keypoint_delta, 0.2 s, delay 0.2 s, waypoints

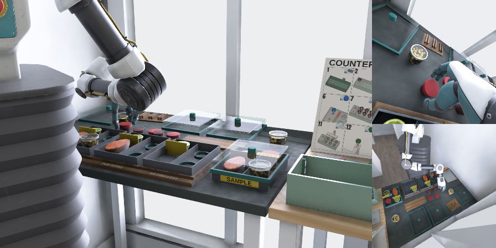R -219 394 1355, 0 100 0, 59 0 81, 57, tips 15 11 125, 24 83 126, 6 83 126, -10 40 66, -22 39 60. Base. Camera 439, -1 28 96, 100 2 0

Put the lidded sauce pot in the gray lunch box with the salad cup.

R500501500504500505497499495t500506500i499494500m500494500r500500498l500500500 B500500500
